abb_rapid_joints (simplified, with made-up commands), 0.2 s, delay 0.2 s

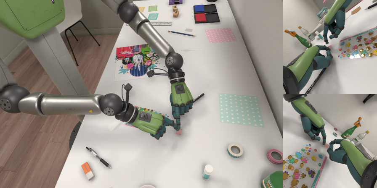R joints 31 12 -41 69 15 -37 16, 659 -48 18, 24 10 -97, 90 36 26, 0, tips 33 78 94, 29 109 121, 5 40 64, -10 38 59, -22 37 55. L joints 43 15 -51 47 83 -32 -52, 674 66 -6, 17 -20 -97, -64 72 -26, 0, tips 33 -78 94, 29 -109 122, 6 -40 64, -10 -38 59, -22 -38 55. Camera 858 -326 621, -46 49 -74, 81 57 -12
T_ROB_R: MoveAbsJ [30.8,11.6,-40.6,69.1,15.2,-36.7,16.2], v10, fine, tool0;
T_ROB_R: g_MoveTo 0.0;
T_ROB_R: Set_thumb [33.1,78.0,94.2];
T_ROB_R: Set_index [28.6,109.5,121.2];
T_ROB_R: Set_middle [5.2,40.3,64.0];
T_ROB_R: Set_ring [-9.9,37.8,58.9];
T_ROB_R: Set_little [-21.8,37.4,54.8];
T_ROB_L: MoveAbsJ [43.0,15.0,-51.0,47.4,83.4,-31.8,-52.4], v10, fine, tool0;
T_ROB_L: g_MoveTo 0.0;
T_ROB_L: Set_thumb [33.2,-77.7,94.4];
T_ROB_L: Set_index [28.8,-109.4,121.6];
T_ROB_L: Set_middle [5.5,-40.0,63.8];
T_ROB_L: Set_ring [-9.6,-38.0,58.6];
T_ROB_L: Set_little [-22.3,-38.0,55.0];

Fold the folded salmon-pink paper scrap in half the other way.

T_ROB_R: MoveAbsJ [31.2,12.8,-40.6,69.1,17.0,-36.4,15.2], v30, fine, tool0;
T_ROB_R: Set_thumb [33.0,77.6,94.7];
T_ROB_R: Set_index [29.3,109.7,121.6];
T_ROB_R: Set_middle [5.2,40.3,63.9];
T_ROB_R: Set_ring [-9.6,37.1,59.6];
T_ROB_R: Set_little [-21.5,37.4,54.7];
T_ROB_L: MoveAbsJ [43.0,18.2,-51.9,52.8,80.7,-32.9,-46.9], v150, fine, tool0;
T_ROB_L: Set_thumb [33.2,-77.8,95.1];
T_ROB_L: Set_index [28.8,-109.5,121.7];
T_ROB_L: Set_middle [5.4,-39.3,64.2];
T_ROB_L: Set_ring [-9.5,-37.1,59.0];
T_ROB_L: Set_little [-22.2,-38.0,54.9];
